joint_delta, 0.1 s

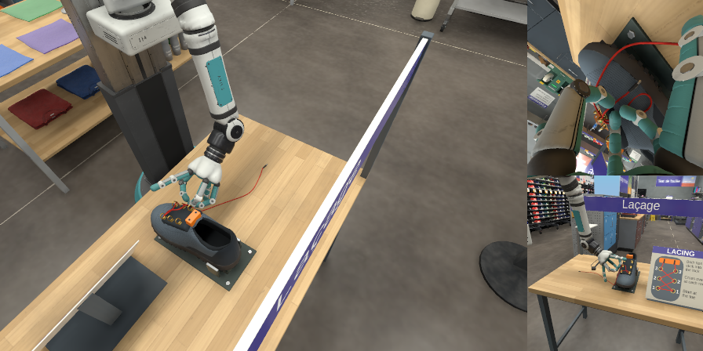R joints 8 67 97 -92 53 79, 564 -277 109, 7 -82 -57, 99 1 12, 13, tips 0 -15 132, 112 -37 129, 9 12 133, -9 12 132, -112 -37 129. Torso joints 859. Base. Camera 1028 -482 849, -39 46 -80, 76 65 0

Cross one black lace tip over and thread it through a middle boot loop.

R506502498493495513501t500500500i500501501m500500500r500500500l500500500 B500500500
